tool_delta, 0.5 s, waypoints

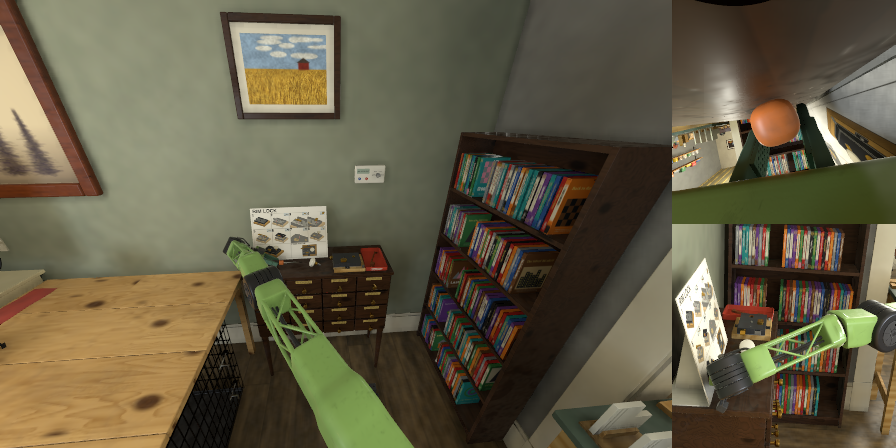R -325 730 1039, 85 50 14, -16 0 99, 32. Camera 744, 0 43 90, 100 0 0

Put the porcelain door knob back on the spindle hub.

R500500500500500500514
